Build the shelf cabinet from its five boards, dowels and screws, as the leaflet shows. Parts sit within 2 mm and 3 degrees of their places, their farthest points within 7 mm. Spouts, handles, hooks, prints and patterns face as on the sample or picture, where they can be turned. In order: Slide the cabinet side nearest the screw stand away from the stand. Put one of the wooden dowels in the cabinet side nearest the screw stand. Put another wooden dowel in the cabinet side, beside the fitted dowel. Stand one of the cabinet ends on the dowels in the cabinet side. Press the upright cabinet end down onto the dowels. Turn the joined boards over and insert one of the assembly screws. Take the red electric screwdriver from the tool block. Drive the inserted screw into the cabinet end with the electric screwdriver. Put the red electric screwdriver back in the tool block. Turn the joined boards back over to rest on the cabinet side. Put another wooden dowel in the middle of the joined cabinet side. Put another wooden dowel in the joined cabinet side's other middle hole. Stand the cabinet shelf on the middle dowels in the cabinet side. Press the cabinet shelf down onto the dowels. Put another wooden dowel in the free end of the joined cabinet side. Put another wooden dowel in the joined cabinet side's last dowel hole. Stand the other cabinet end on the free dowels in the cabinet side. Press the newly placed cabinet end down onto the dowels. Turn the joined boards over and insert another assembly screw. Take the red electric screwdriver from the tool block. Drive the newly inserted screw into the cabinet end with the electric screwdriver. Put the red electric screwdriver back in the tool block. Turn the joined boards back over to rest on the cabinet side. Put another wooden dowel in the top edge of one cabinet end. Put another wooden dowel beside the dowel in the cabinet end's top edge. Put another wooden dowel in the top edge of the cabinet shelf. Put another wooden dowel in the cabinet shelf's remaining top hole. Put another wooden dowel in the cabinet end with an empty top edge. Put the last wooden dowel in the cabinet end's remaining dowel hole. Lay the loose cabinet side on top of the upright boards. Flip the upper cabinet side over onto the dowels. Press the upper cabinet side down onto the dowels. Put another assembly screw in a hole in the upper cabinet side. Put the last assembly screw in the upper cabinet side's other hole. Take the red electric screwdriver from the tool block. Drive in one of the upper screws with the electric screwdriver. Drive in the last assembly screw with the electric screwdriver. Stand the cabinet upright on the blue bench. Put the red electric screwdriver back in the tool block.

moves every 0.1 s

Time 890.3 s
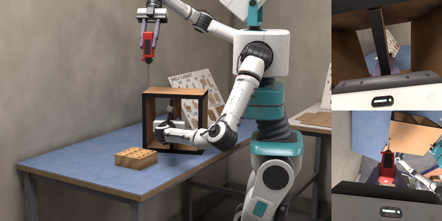C512 R480543767487586450597501476042e543519839 L511620773522500597597500478018e546608652

hold
hold
hold
hold
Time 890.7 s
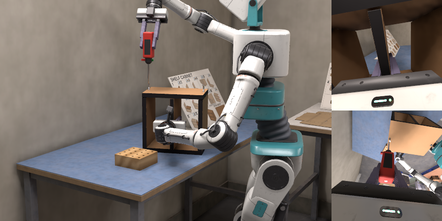C512 R480543767487586450597501476042e543519839 L511620773522500597597500478018e546608652

hold
hold
R500507500
R500502500
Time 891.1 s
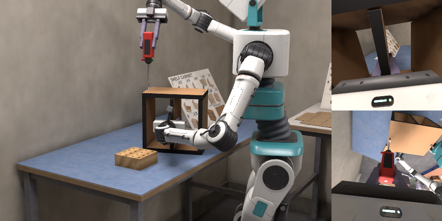C512 R480543767487586450597501476042e543519839 L511620773522500597597500478018e546608652

R500496500501500498500
R500490499e501491494
R501486499
R501488500
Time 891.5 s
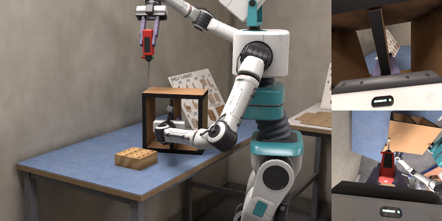C512 R480540767489587451597499476042e543516837 L511620773522500597597500478018e546608652

R500493500
hold
hold
hold
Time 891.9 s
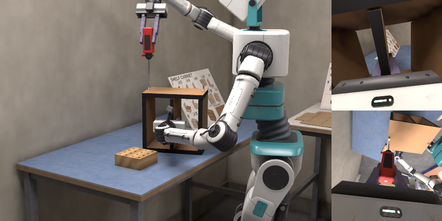C512 R480538767489587451597499476042e543516836 L511620773522500597597500478018e546608652

R499504501
R499508501
R500509501
R501508501
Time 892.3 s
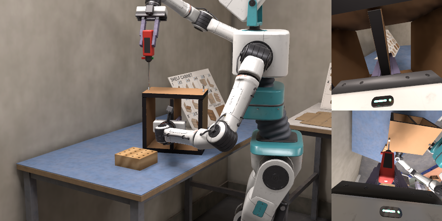C512 R480542767489587451597499476042e543517837 L511620773522500597597500478018e546608652

R500506500
R500505500
R500505500
R500506501
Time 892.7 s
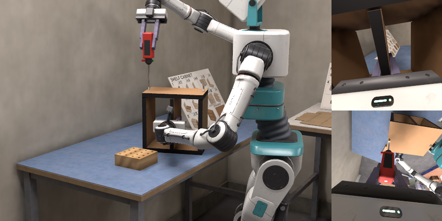C512 R480544767488586451597500476042e543519839 L511620773522500597597500478018e546608652

R500506500
R500509500
hold
hold
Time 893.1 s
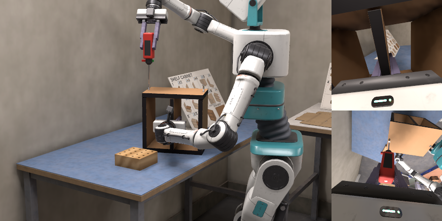C512 R480544767488586451597500477042e543519839 L511620773522500597597500478018e546608652

hold
hold
hold
hold
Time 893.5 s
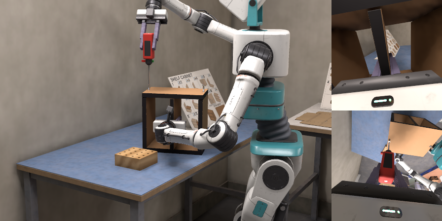C512 R480544767488586451597500477042e543520839 L511620773522500597597500478018e546608652

hold
hold
hold
hold
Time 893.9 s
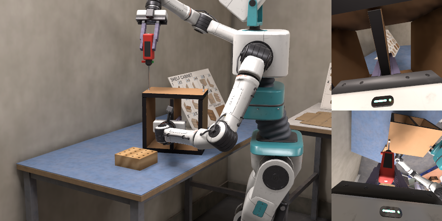C512 R480545767488586451597500477042e543520839 L511620773522500597597500478018e546608652

hold
R499504500
R499504500
R499504500
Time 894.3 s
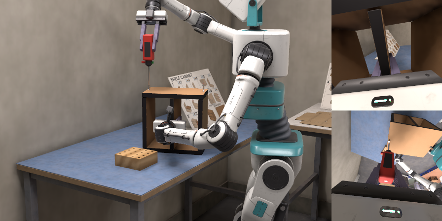C512 R480546767489586451597500478042e543520839 L511620773522500597597500478018e546608652

hold
R499504500
hold
hold
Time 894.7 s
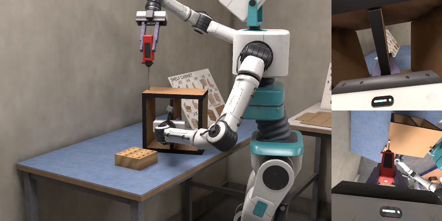C512 R480546767489587451598500478042e542520839 L511620773522500597597500478018e546608652

R499503500
R500503500
R500503500500502500500
hold
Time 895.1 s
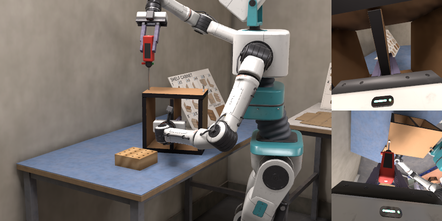C512 R480547767489586451598500478042e543521840 L511620773522500597597500478018e546608652

R499503500
hold
hold
R499502500
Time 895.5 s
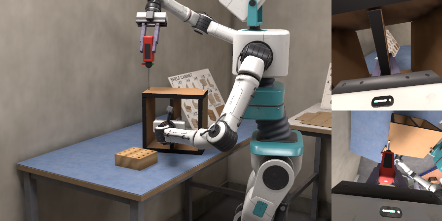C512 R480547767489586451598500478042e543521840 L511620773522500597597500478018e546608652

R499502500
R499503500
hold
hold
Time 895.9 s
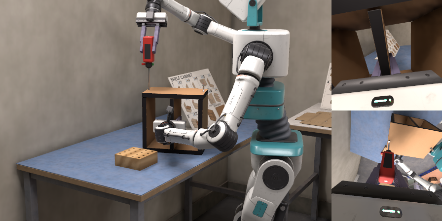C512 R480548767489587451598500479042e543521840 L511620773522500597597500478018e546608652

R499503500
hold
R499503500
hold
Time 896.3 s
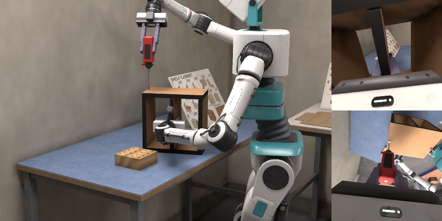C512 R480548767489587451598500479042e543521840 L511620773522500597597500478018e546608652

R499504500
hold
hold
R499505500
hold
R499506500
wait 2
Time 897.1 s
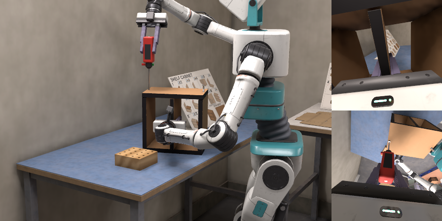C512 R480548767488587451598501478042e543521840 L511620773522500597597500478018e546608652

R498507500
hold
R499508500
hold
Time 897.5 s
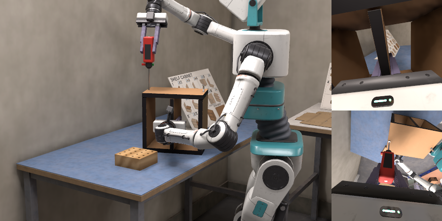C512 R480548767488586451598501479042e543522840 L511620773522500597597500478018e546608652

R498509500
hold
R498510500
hold
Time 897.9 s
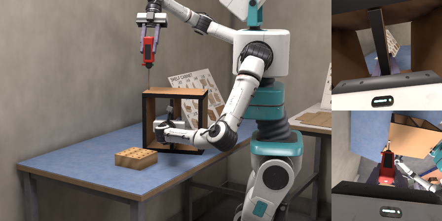C512 R480548767489586451598501479042e543522840 L511620773522500597597500478018e546608652

hold
R498510500
R498511500
hold
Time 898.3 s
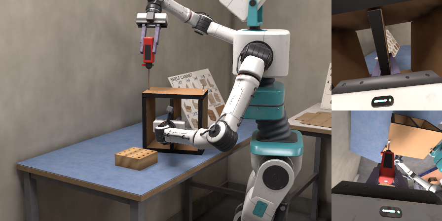C512 R480548767489586451598501479042e543522841 L511620773522500597597500478018e546608652

hold
R498511500
hold
R498511500
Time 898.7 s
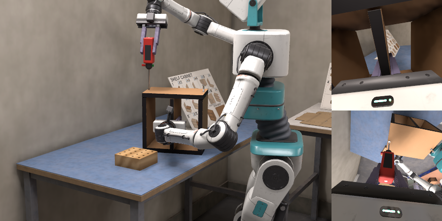C512 R480549767489586451598501479042e543522841 L511620773522500597597500478018e546608652

hold
hold
hold
hold
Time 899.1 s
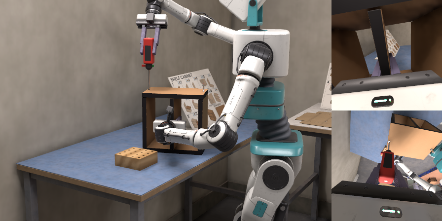C512 R480549767489586451598501479042e542522841 L511620773522500597597500478018e546608652

hold
hold
hold
hold
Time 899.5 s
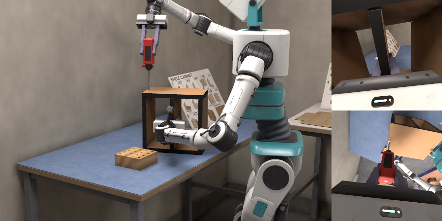C512 R480550767489587451598501480042e542523841 L511620773522500597597500478018e546608652

hold
hold
hold
hold
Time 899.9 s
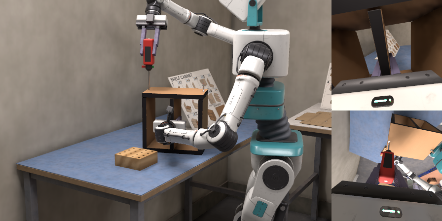C512 R480550767489587451598501480042e542523841 L511620773522500597597500478018e546608652

hold
hold
hold
hold
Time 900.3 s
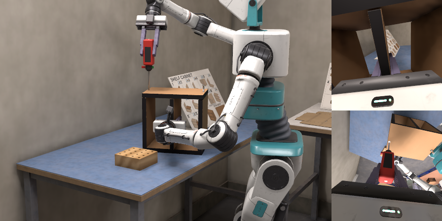C512 R480551767490587451598501481042e542523841 L511620773522500597597500478018e546608652

hold
hold
hold
R498503501e503497503
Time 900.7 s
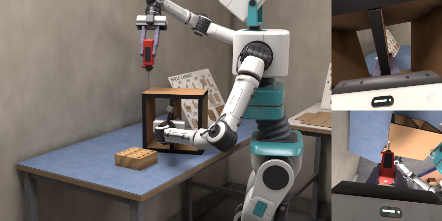C512 R480551767490587451598501480042e542523841 L511620773522500597597500478018e546608652

R498504501
hold
R499504500
R499505500
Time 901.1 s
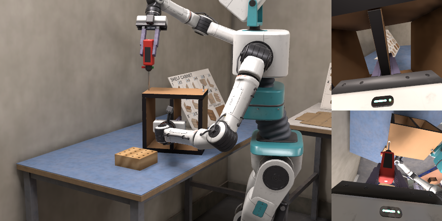C512 R480551767489586451598501479042e543522841 L511620773522500597597500478018e546608652

hold
hold
R498506500
hold
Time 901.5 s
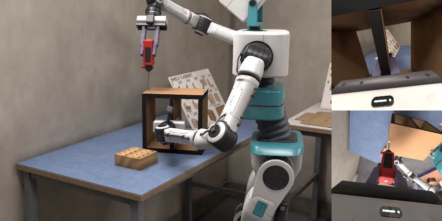C512 R480551767490586451598501481042e543522841 L511620773522500597597500478018e546608652

hold
R498507500
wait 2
R498508500
hold
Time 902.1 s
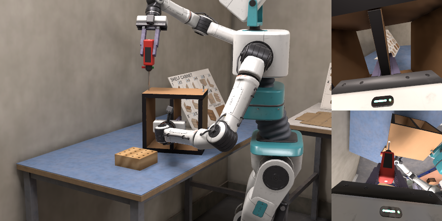C512 R480551767489586451598501481042e543522841 L511620773522500597597500478018e546608652

R498509500
hold
hold
R497510501
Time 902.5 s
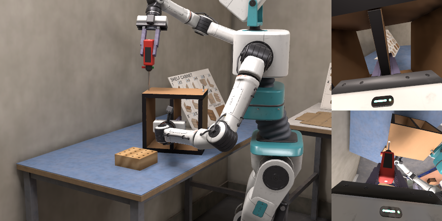C512 R480551767489586451598501481042e543523841 L511620773522500597597500478018e546608652

hold
hold
hold
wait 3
R499504500500502499500
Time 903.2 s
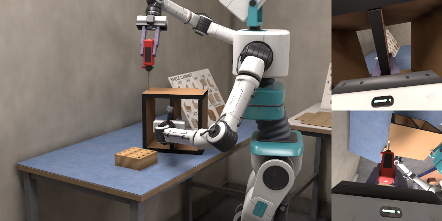C512 R480551767489586451598501480042e543523841 L511620773522500597597500478018e546608652

R500498501500501500500
R500490501
R501482501
R504474499501504500500
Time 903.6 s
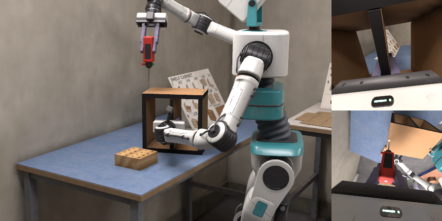C512 R481546768489586451598500479042e543521841 L511620773523499597597500477018e546608652

R509479497501504499500
R520485495
R534491493e513494516
R547491490e517493520
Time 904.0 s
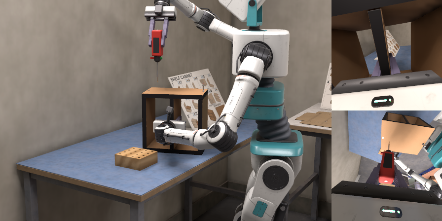C512 R492541765488587452597500476042e546517843 L511620773522499597597500478018e546608652

R555490488e518493519
R558490487e518492516
R559490487e517490513
R559490487e516489510
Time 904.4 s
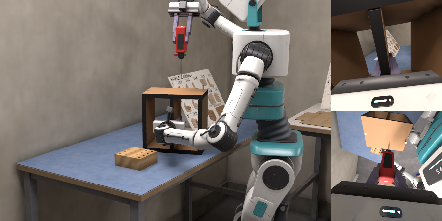C512 R517537759488587452597500476042e555514851 L511620773522499597597500478018e546608652

R556491488e515488507
R547493490e512490504
R535496492e508492502
R521503495
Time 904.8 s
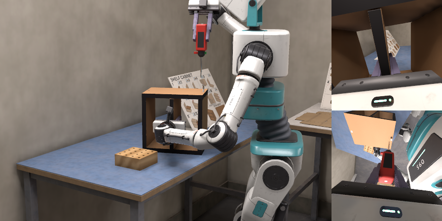C512 R536535755488587452597500476042e560509853 L511620773522499597597500478018e546608652

R509509498
R503507499
R501502500
hold
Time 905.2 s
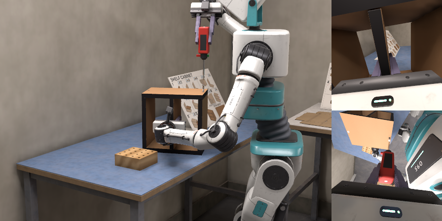C512 R537537755488587451597500476042e560510854 L511620773522498597597500478018e546608652

hold
hold
hold
hold
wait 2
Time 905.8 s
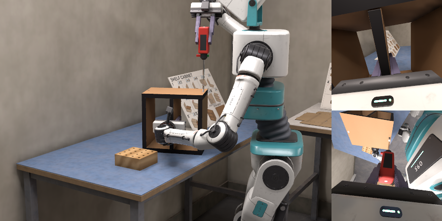C512 R537537755489587451597500476042e560510854 L511620773522498598598500478018e546608652

R500504499
R500509498
R500510497
R500508498
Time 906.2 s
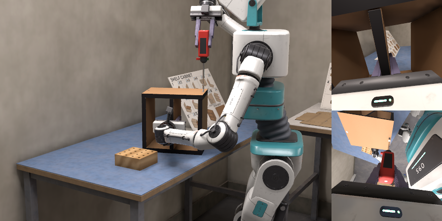C512 R537541753488587451597500476042e560511854 L511620773522498598598500478018e547608652

R501507499
R500505500
R500505501
R500506501
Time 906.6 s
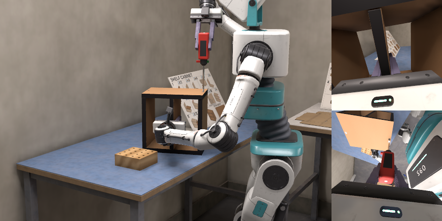C512 R537544753488587452597500476042e559512855 L511620773522498598598500478018e547609652

R500507500
R501508500
R500509500
R500509500
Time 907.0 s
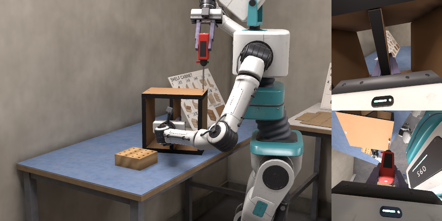C512 R537544753488586451597500477042e559513855 L511620773522498598598500478018e547608652

hold
hold
hold
hold
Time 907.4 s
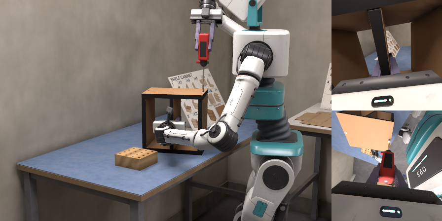C512 R537544754488587452597500477042e559513855 L511620773522498598598500478018e547609652

hold
hold
hold
hold
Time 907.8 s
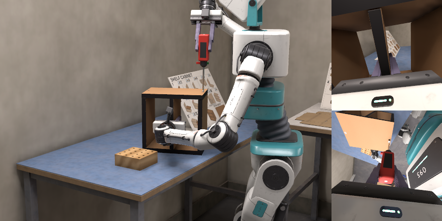C512 R537545754489587452597500477042e559513855 L511620773522498598598500478018e547609652

hold
hold
hold
R500503500
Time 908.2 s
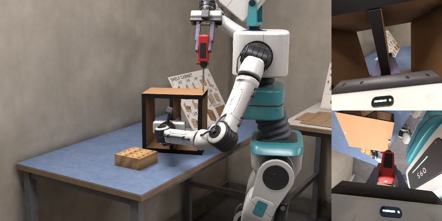C512 R537546754489587452597500478042e559513855 L511620773522498598598500478018e547609652

R500503500
R500503500
R500503500
hold
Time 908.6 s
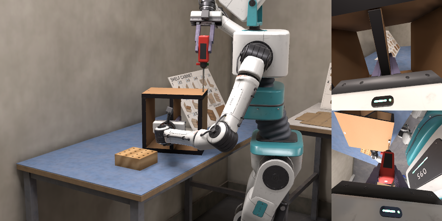C512 R537546754489587452598500478042e559514855 L511620773522498598598500478018e547609652

R500503500
hold
hold
R500502500
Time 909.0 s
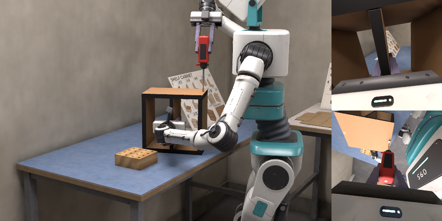C512 R537547754489587452598500478042e559514855 L511620773522498598598500478018e547609652

R500502500
R500502500
R500502500
R499502500
